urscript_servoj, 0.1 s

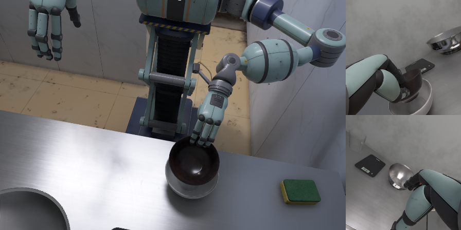R joints 120 38 -80 89 -96 95 -130, 576 -180 366, 0 0 -100, 100 0 0, 96, tips 15 -12 123, 21 106 124, 4 106 125, -13 107 122. L joints 94 51 -96 121 27 -61 89, 611 139 130, 44 -18 -88, -89 3 -46, 0, tips 16 -39 124, 21 -53 126, 3 -51 124, -13 -55 122. Torso joints 372. Camera 1010 88 714, -63 -3 -78, -16 98 9
servoj([2.0931, 0.6608, -1.3946, 1.5502, -1.6822, 1.6619, -2.2680]) # right
rq_move(0) # right
set_thumb([0.015, -0.012, 0.123]) # right
set_index([0.021, 0.106, 0.124]) # right
set_middle([0.004, 0.106, 0.125]) # right
set_ring([-0.013, 0.107, 0.122]) # right
servoj([1.6433, 0.8885, -1.6689, 2.1110, 0.4752, -1.0663, 1.5466]) # left
rq_move(255) # left
set_thumb([0.016, -0.039, 0.124]) # left
set_index([0.021, -0.053, 0.126]) # left
set_middle([0.003, -0.051, 0.124]) # left
set_ring([-0.013, -0.055, 0.122]) # left
set_torso([0.372])

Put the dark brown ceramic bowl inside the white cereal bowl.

servoj([2.0916, 0.6639, -1.3948, 1.5556, -1.6827, 1.6608, -2.2655]) # right
servoj([1.5997, 0.8883, -1.6993, 2.1062, 0.3929, -1.0431, 1.5991]) # left
set_thumb([0.016, -0.069, 0.109]) # left
set_index([0.018, -0.028, 0.113]) # left
set_middle([0.004, -0.046, 0.121]) # left
set_ring([-0.012, -0.050, 0.120]) # left
set_torso([0.373])
